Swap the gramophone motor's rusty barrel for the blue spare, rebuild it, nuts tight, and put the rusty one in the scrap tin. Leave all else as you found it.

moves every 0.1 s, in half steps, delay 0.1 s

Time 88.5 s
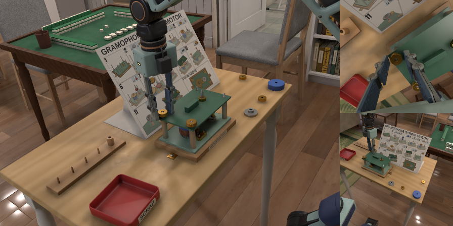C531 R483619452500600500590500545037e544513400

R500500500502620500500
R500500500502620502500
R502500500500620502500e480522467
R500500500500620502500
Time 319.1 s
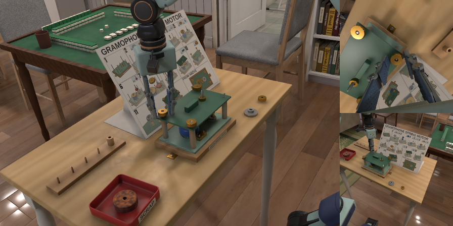C531 R483618452500600501406500465035e557509428

R500500500500544500500
R500500500502596500500
R500500500502618500500
R500500502502620502500
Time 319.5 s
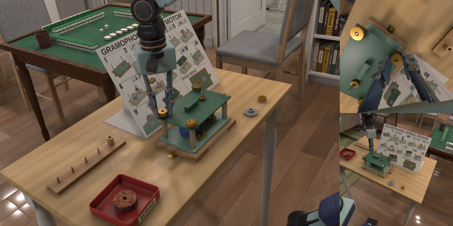C531 R483618452500600500401500488025e557509427

R500500502502620502500
R500500502502620500500
R500500502502622500500
R500500502502620502500
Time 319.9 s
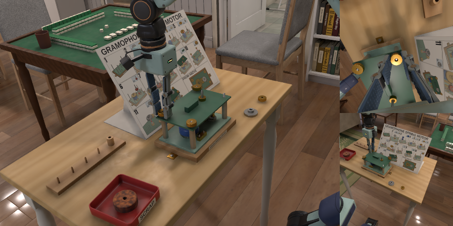C531 R483618452500600500429500571025e554508422

R502500502502620502500
R502498502502620500500e486500467
R502498502502618500500
R502498502504620500500
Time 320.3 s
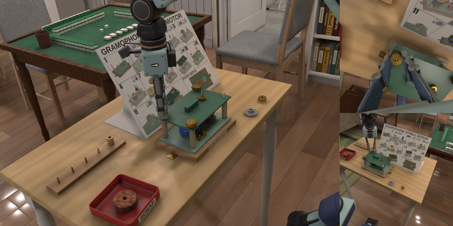C531 R483619452500600499511501599025e552508416

R502498502502620500500
R502498502502620500500
R502498502502620500500
R502498502502620500500
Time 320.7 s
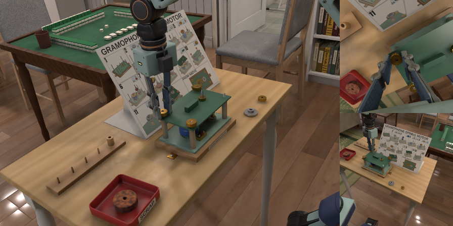C531 R483619452500600499585501553025e549509410

R502498502502620500500
R502498502502622500500
R502496502504620500500
R502496502504620500500
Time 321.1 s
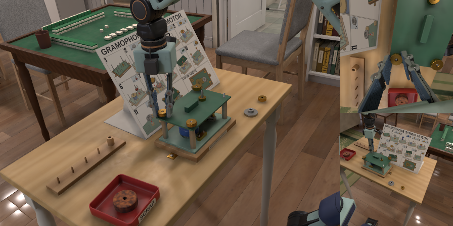C531 R483619452500600499594500467025e546510405

R502496502502620500500
R502496504502620502500
R500496504502618502500
R500496504502614500511
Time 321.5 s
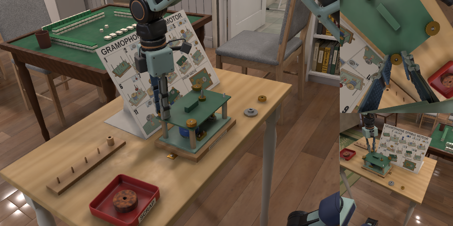C531 R483619452500600499533499406025e543513399

R500496504504572500500
R500496502502526500500
R500500498500506500500
hold
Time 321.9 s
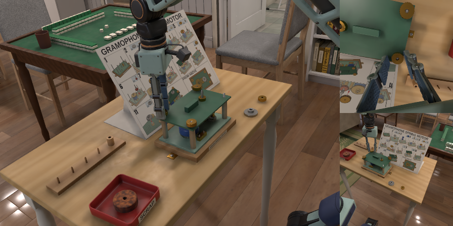C531 R483618452500600500479500402037e540515395

hold
hold
R502502500500448500500e504496506
R502502498500400498500
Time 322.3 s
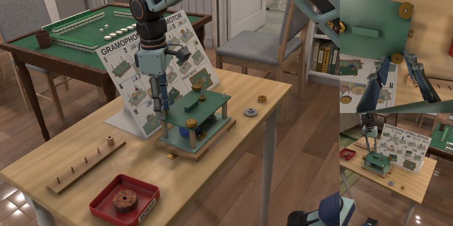C531 R483618452500600500482500402037e540515395

R500500500500380498500
R498500500498380498500
R500500500498380498500
R500500500498380500500
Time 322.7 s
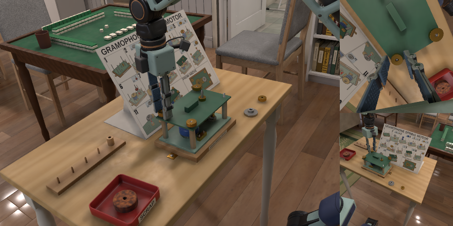C531 R483619452501600500565500424036e543513400

R500500500498380500500
R500500500500380498500
R500500500500380498500
R500500500498380500500
